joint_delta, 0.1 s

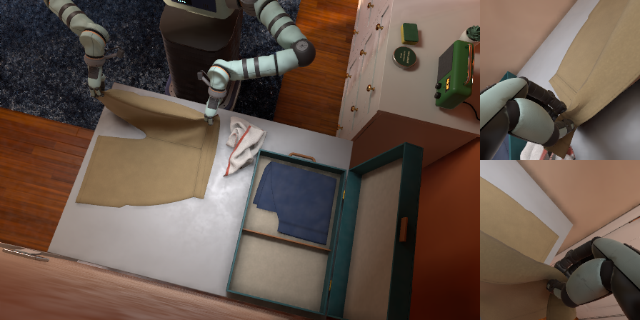R joints 100 73 -72 110 95 -87 90, 578 -202 228, -1 0 -100, 100 0 -1, 1, tips 14 37 102, 18 51 105, 3 50 104. L joints 94 73 -82 123 78 -82 106, 530 184 133, 0 1 -100, -100 -1 0, 1, tips 16 -36 102, 19 -50 105, 3 -49 104. Torso joints 164. Base. Camera 1124 362 1495, -32 -2 -95, -25 97 7

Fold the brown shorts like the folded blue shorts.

R499498500495500501497499t502522488i499481492m501491496 L500498500496501501497499t501477487i498520490m501508496 B505500500
